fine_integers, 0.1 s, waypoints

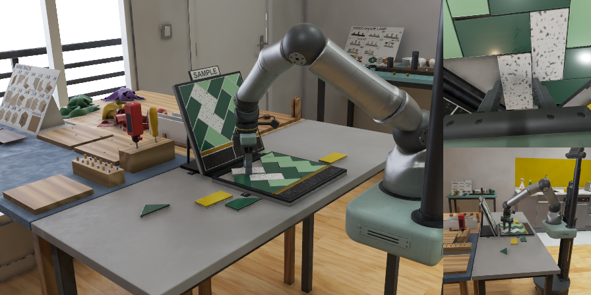R 521 101 35, -1 0 -100, -69 72 1, 50. Base. Camera -406 1235 581, 64 -70 -31, -74 -67 -3
52092,10064,3455,11683,-29092,-60,5011,0,0,0

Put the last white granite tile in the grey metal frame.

51938,10033,3443,11836,-29076,59,4010,2,49,0
